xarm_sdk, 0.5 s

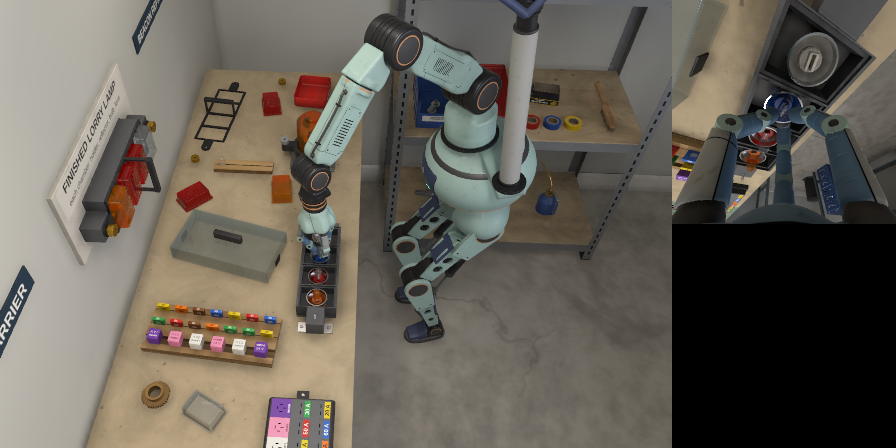R 420 305 67, -6 11 -99, -97 22 8, 13, tips 0 -15 146, 12 7 146, -13 7 147. Base. Camera 506 1306 1323, -8 -65 -76, -99 12 0
arm.set_servo_cartesian([419.8, 305.5, 66.6, 175.5, 5.4, -103.1])
arm.set_gripper_position(76)
arm.move_thumb(0.0, -14.9, 146.2)
arm.move_index(11.9, 7.2, 146.3)
arm.move_middle(-12.6, 6.9, 146.5)
base.move(0.0, 0.0, 0.0)

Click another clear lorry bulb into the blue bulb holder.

arm.set_servo_cartesian([420.6, 303.4, 64.4, 178.0, 5.1, -102.9])
arm.set_gripper_position(3)
arm.move_thumb(0.0, -2.6, 139.9)
arm.move_index(-4.7, -1.3, 136.4)
arm.move_middle(4.6, -2.2, 136.1)
base.move(0.2, -0.1, 0.0)
